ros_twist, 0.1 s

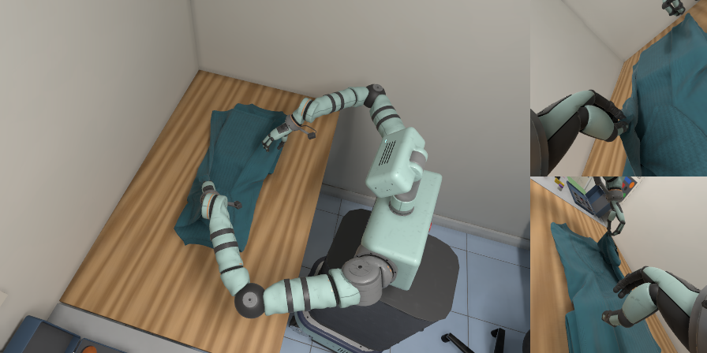R 543 -164 961, 12 12 -99, 71 69 17, 34, tips 12 16 105, 18 63 105, 4 63 105. L 651 126 948, 16 -14 -98, -71 67 -21, 0, tips 14 -37 102, 17 -48 105, 3 -45 104. Base. Camera 239 652 2061, 21 -52 -83, -90 -44 5

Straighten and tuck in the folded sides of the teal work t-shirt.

right_twist: {linear: {x: 0.000, y: 0.000, z: 0.000}, angular: {x: 0.00, y: 0.00, z: 0.00}}
right_gripper: {position: 0.034}
right_thumb: {thumb_x: 0.000, thumb_y: 0.000, thumb_z: 0.000}
right_index: {index_x: 0.000, index_y: 0.000, index_z: 0.000}
right_middle: {middle_x: 0.000, middle_y: 0.000, middle_z: 0.000}
left_twist: {linear: {x: -0.089, y: 0.000, z: -0.100}, angular: {x: 0.16, y: 0.11, z: -0.19}}
left_gripper: {position: 0.000}
left_thumb: {thumb_x: 0.000, thumb_y: 0.000, thumb_z: 0.000}
left_index: {index_x: 0.000, index_y: 0.000, index_z: 0.000}
left_middle: {middle_x: 0.000, middle_y: 0.000, middle_z: 0.000}
cmd_vel: {linear: {x: 0.000, y: 0.000}, angular: {z: 0.00}}
